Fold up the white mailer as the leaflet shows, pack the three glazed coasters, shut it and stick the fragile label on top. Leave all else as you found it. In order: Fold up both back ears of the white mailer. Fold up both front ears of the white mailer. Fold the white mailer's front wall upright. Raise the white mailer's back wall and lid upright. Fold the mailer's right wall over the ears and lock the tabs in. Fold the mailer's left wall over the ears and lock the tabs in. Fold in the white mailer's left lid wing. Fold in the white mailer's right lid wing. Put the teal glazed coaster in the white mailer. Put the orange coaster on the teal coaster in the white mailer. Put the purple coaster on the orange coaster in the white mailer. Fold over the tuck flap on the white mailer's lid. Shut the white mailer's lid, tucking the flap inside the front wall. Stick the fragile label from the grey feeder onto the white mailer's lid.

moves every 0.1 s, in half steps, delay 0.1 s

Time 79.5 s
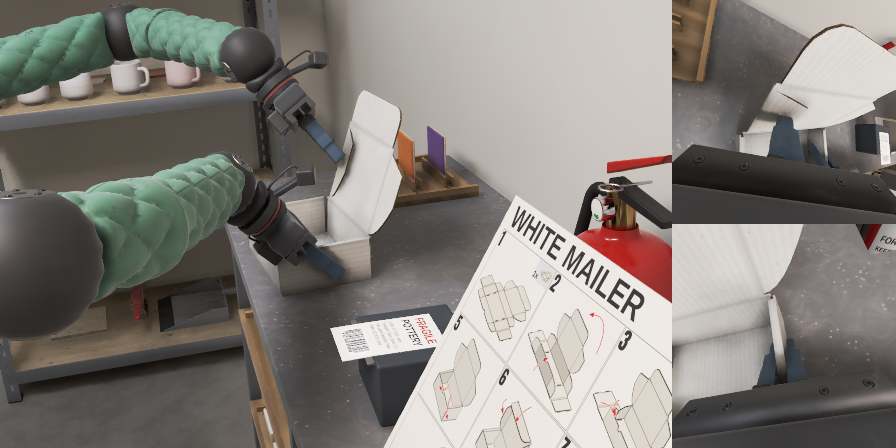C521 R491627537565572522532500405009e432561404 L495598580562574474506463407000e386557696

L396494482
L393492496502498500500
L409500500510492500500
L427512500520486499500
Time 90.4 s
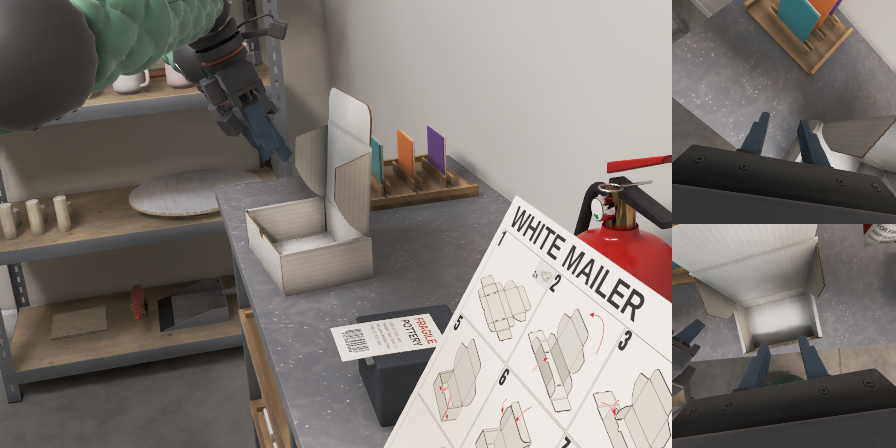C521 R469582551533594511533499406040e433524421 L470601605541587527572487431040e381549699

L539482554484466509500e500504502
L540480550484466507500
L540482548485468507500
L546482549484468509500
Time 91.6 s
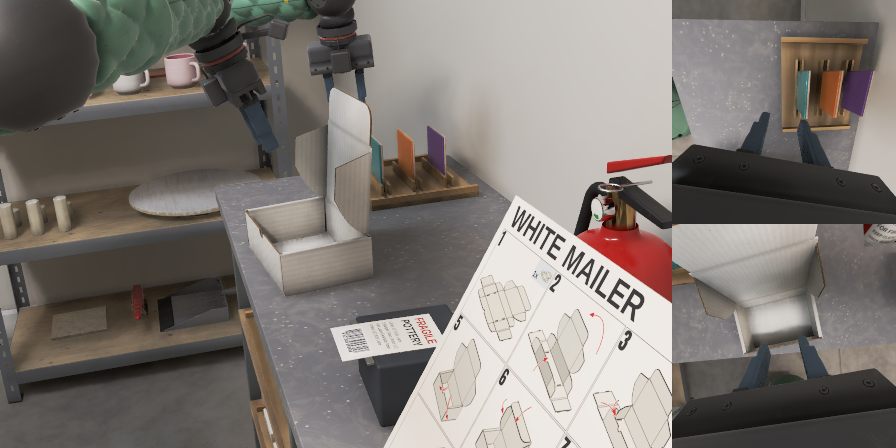C521 R469582551533594511533499406040e433524421 L502592636505599509600494504040e389552692

L549486535485470507500
L529490521491482505500
hold
L498494500
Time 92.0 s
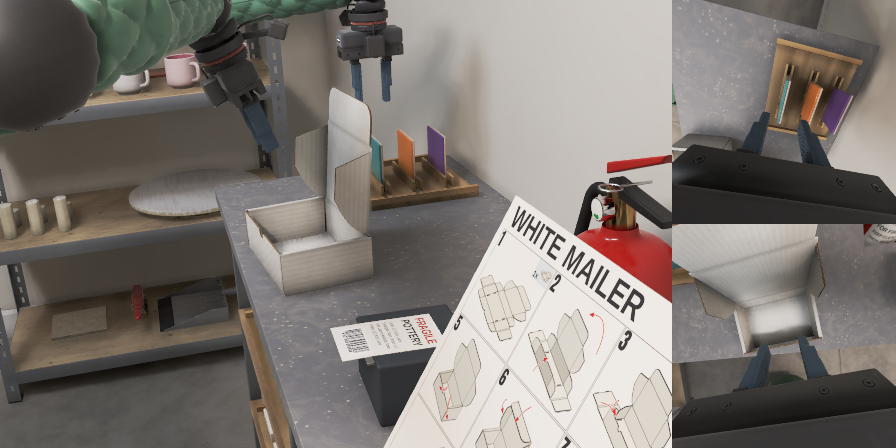C521 R469582551533594511533499406040e433524421 L510590642499600500598501522040e393552688

hold
hold
hold
R498500498 L498498498
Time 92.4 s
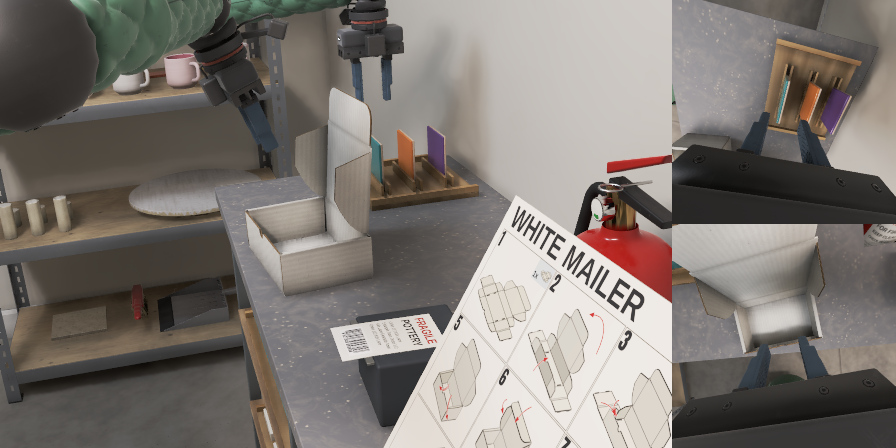C521 R469582551533594511533499406040e433524420 L510590642500600500598500521040e393552688

L499498496
R498498498
L498496498
hold
hold
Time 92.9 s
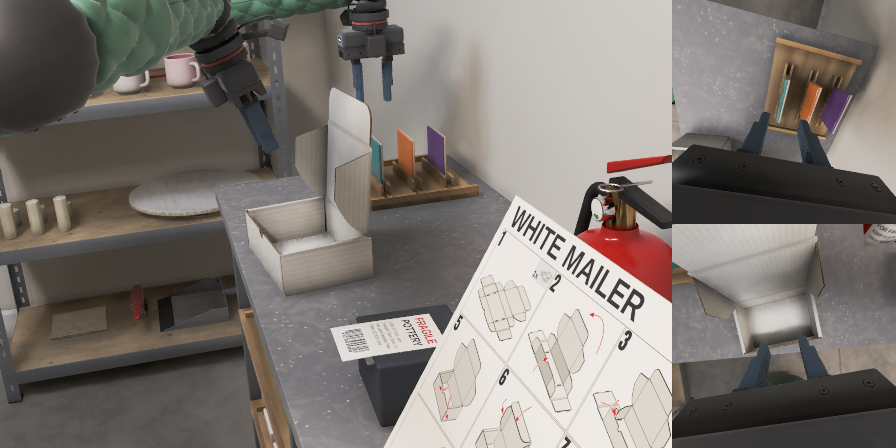C521 R469583551533594511533499406040e433524420 L510590642500600500598500521040e393552688

R494494509502498498540e506500513 L494538499
R488490522503498494540 L492578499
R484486532504496490540 L494586501
R484486534506496489540 L496566499
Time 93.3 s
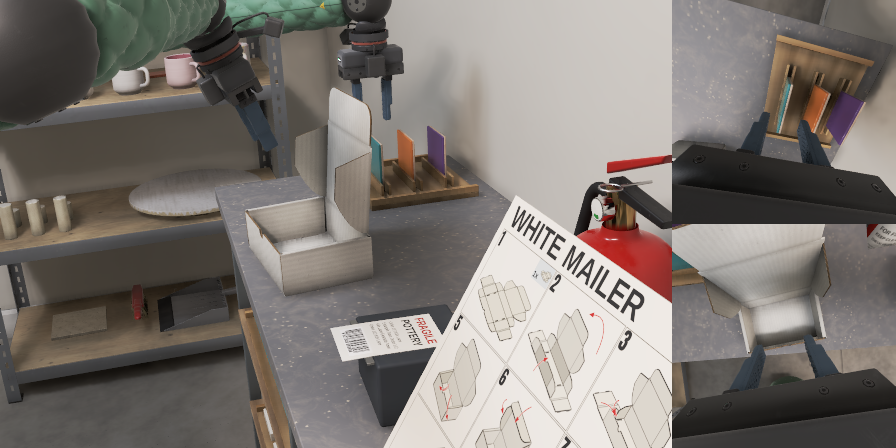C521 R468582554535593513534500406065e433523422 L510601642500600500598500521040e392556689

R484484534506496489534 L496558497
R484484532506496491500 L496546497
R489488518503498494500 L498526500
hold
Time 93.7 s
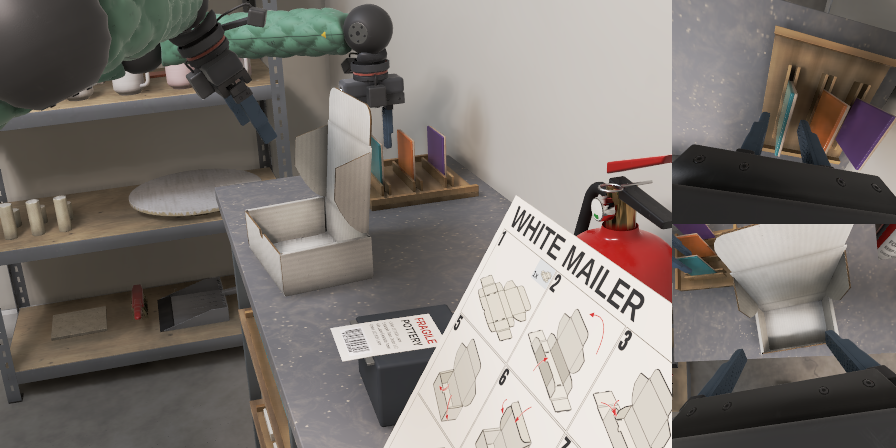C521 R465579562541589517537501407110e434521427 L510614642500600500598500521040e392563691

hold
R498498498
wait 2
L496496497
hold
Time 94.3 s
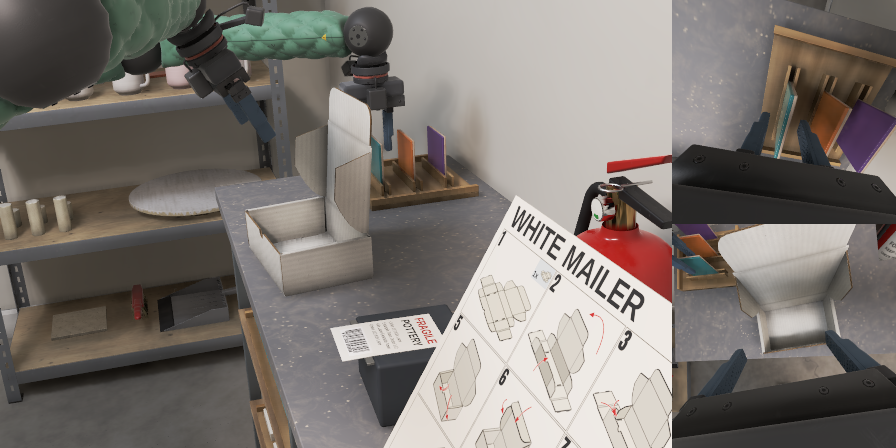C521 R465579562541589517537501407110e434521427 L509614642500600500598500521040e392563691

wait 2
L498496500500500500460
hold
L498496498
hold
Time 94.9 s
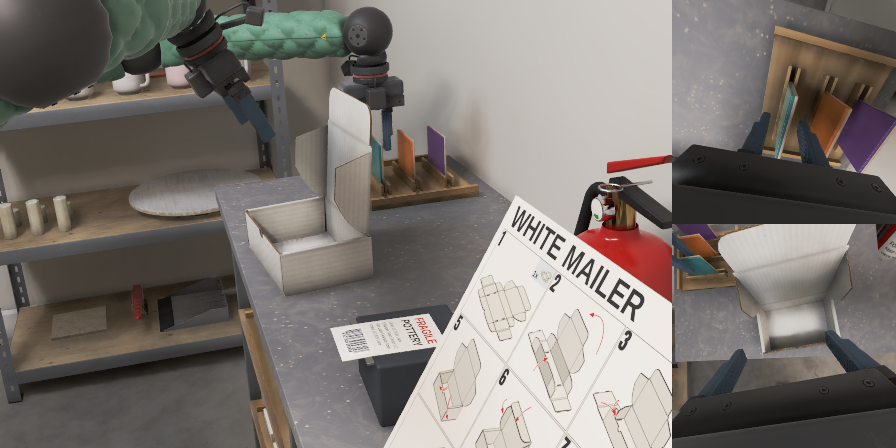C521 R465579562541589517537501407110e434521427 L509614642500600500598500521027e392563691

hold
hold
R488490520503496492500 L498486500
R474476558509492481500e513486545 L498466500
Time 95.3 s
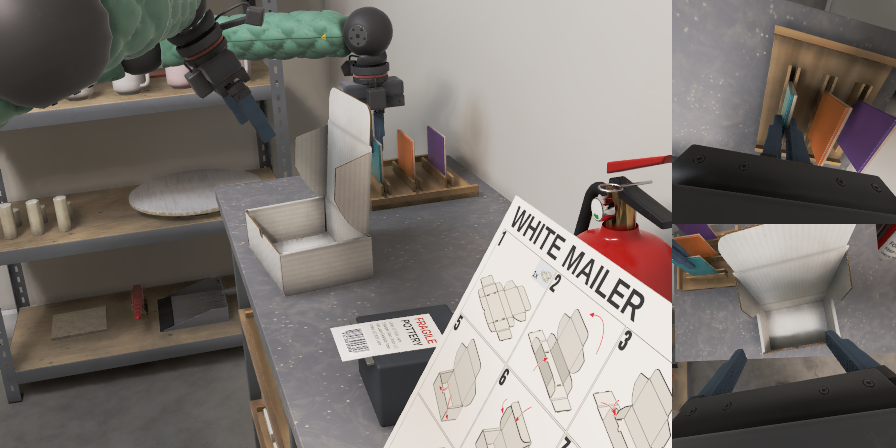C521 R465579562542589518537501407110e434521427 L509614642500600500598500521007e392563691

R460466589513490474500e517476568 L494436497
R457462594513490472500e517478576 L489408494500498502500
R455462596513490470500e517482580 L471398481496496510500
R458462592515490470500e515484580 L444416458492490521500
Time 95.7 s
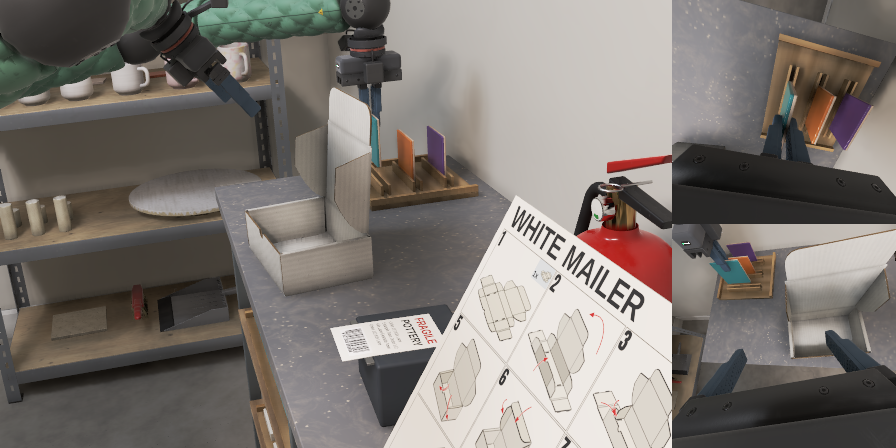C521 R456571584558576530545500411110e437513443 L507597640497600499597503523007e392555690

R470474590515490474500e517494580 L423434442489486529500
R491494586510490477500e521510577 L414446436489486531500e503474492
R503504565507492483500e520520560 L410450436488484532500e495446493
R503502529e513516529 L408450433486482534500e493444493
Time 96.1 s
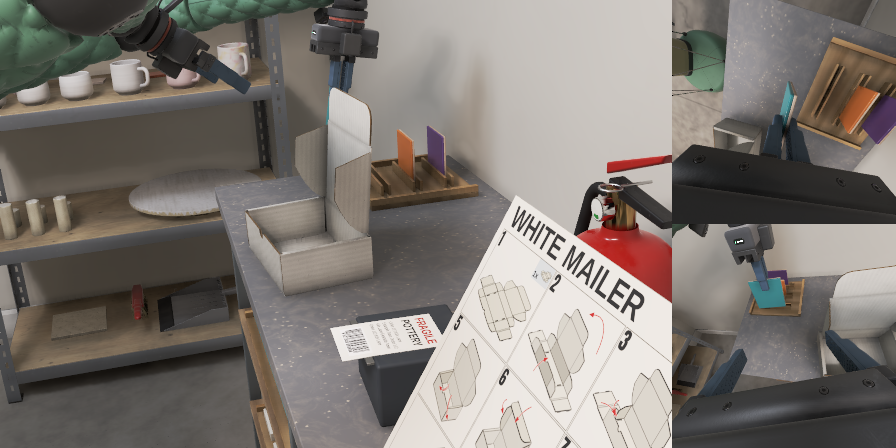C521 R453569602567563539551499414110e439512459 L489585628476597489591526532007e390547690

R500496500 L410448432486482534500e493456495
L408448431486484534500e493460495
R504502501 L408448433486484534500e494478499
R515514509 L412450436488484534500e498498502
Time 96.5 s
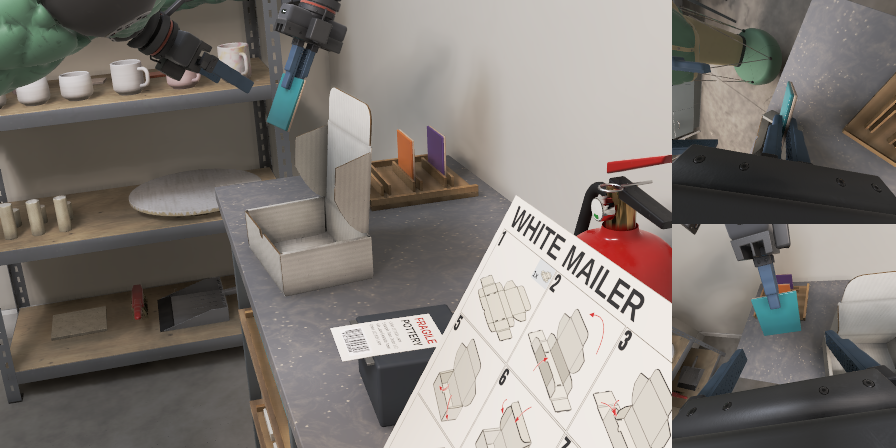C521 R453569602568562540551499414110e439512459 L472576615458588477579548538007e386538691

R524522514 L434460450489486527500e502506500
R526524515 L468480474493492515500
R521516510
L497498495
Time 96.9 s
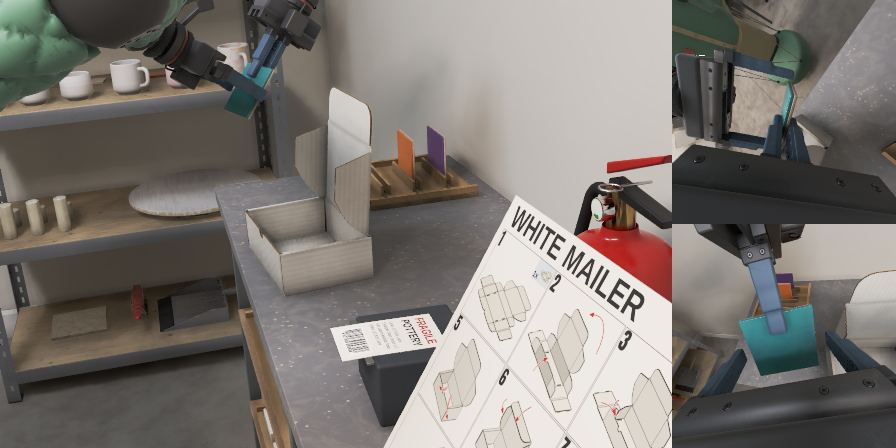C521 R458574606568562540551499414110e441515462 L461569608447579468568561540007e384537693

hold
hold
hold
hold
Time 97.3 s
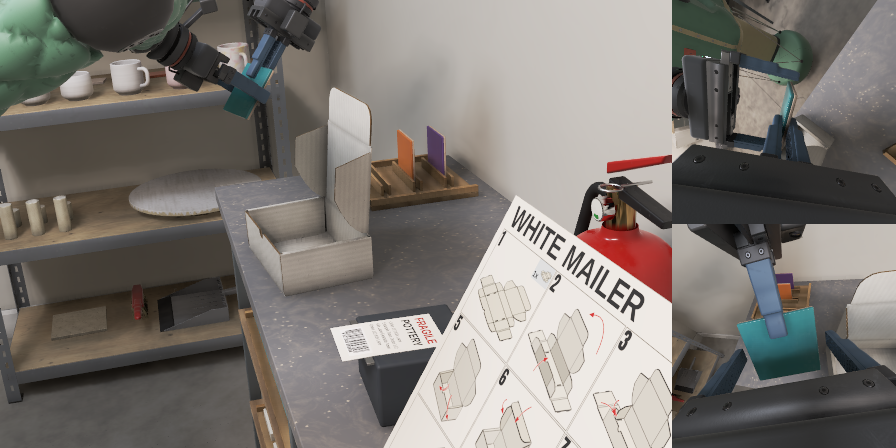C521 R459574606568562540551499414110e442516462 L461569607447579468568562540007e384537693

R500498498
L501498496
hold
hold
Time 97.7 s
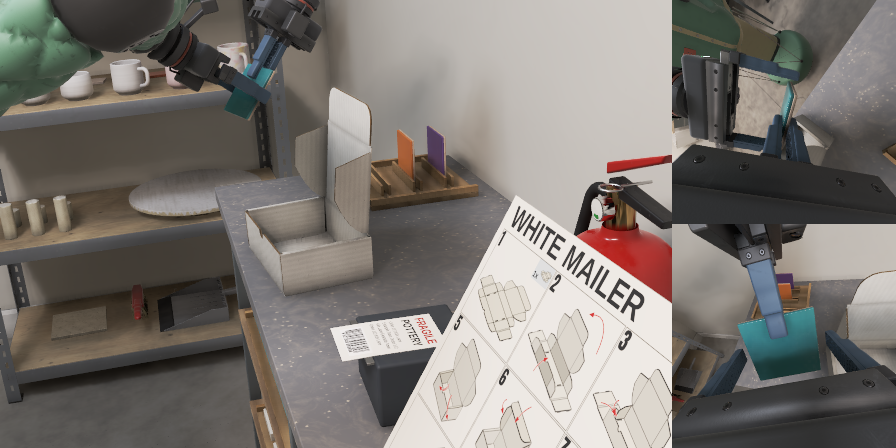C521 R459575606568562540551499414110e442516462 L461570607447579468568562540007e384537693

hold
R498496498500500500470
hold
hold
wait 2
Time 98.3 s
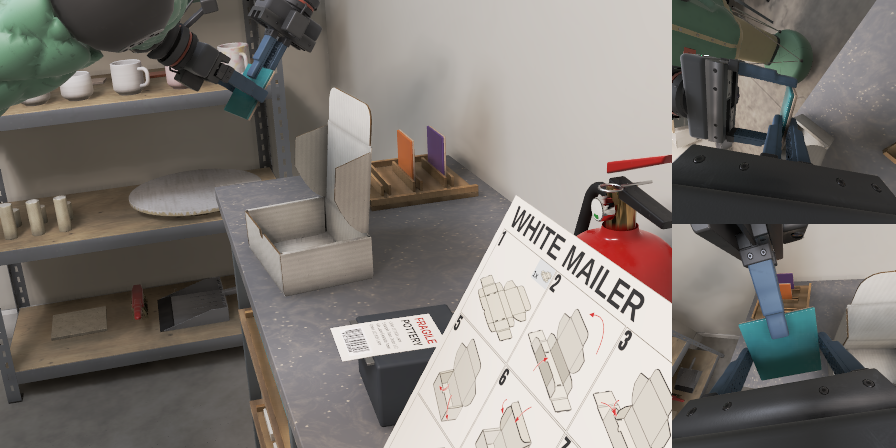C521 R459575606568562540551499414089e442516462 L461570607447579468568562540007e384537693

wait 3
L496498499502502500533
hold
L498496498500500500500
L498496498
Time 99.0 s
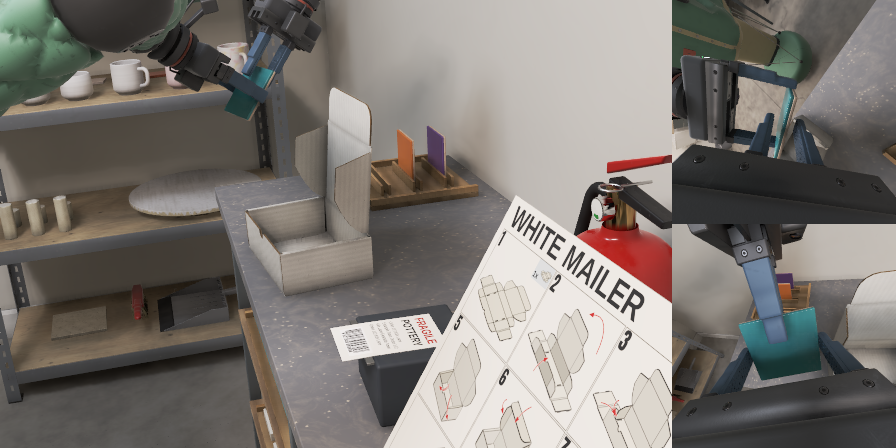C521 R459575606568562540551499414089e442516462 L461570607447579469568562540039e384537693

hold
hold
L511478504
L533446518
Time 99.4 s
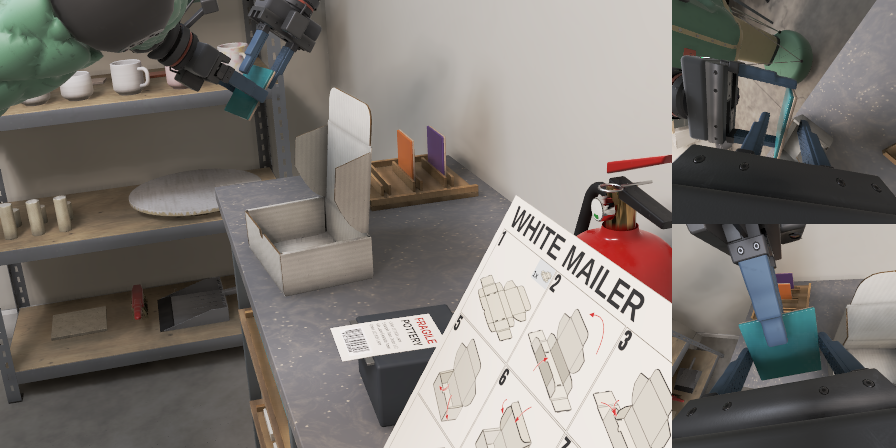C521 R459575606568562540551499414089e442516462 L462568608447579468568562540040e384537693

R491498480499502504500 L558446530503504494500e533478459
R482498450496504513500 L574484539507508483500e532466455
R484508426490504523500 L581520546510512475500e531478459
R496526416487506528500 L581538548513514474500e535502463
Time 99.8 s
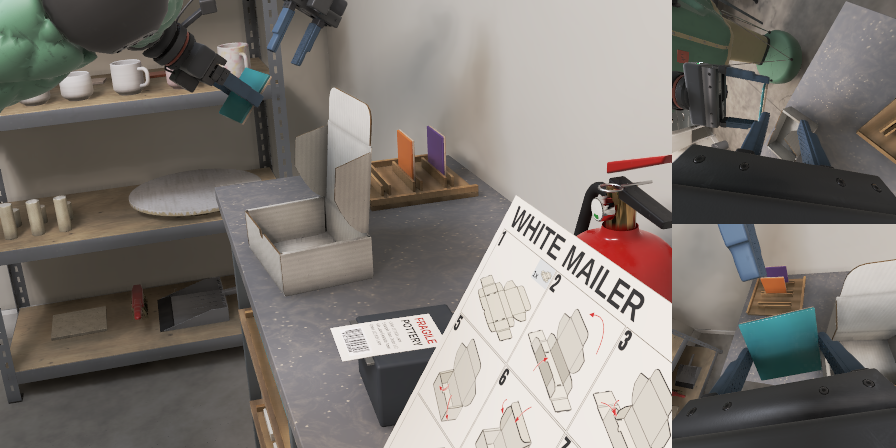C521 R457576597562569536549501413089e440516454 L477564617454585474576553539040e389530686

R505540414484508532500 L585546551513514472500e536516468
R509544414484508534500 L586548551511514471500e536518468
R511544415484508534500 L586550553511514469500
R510542417484506534500 L585548549513514470500
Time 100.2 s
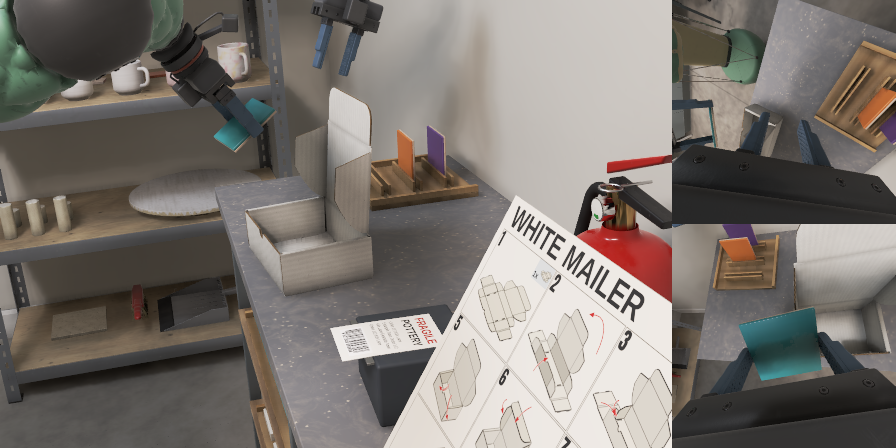C521 R459584581548584526545502410089e440519444 L494573627467593484587536534040e392531682

R517542424484506534500e501536460 L585546549513514470500
R530542434484508534500 L587546550513514470500
R543544449484508532500 L586548552513514470500
R553544463484508532500 L588548552511514469500
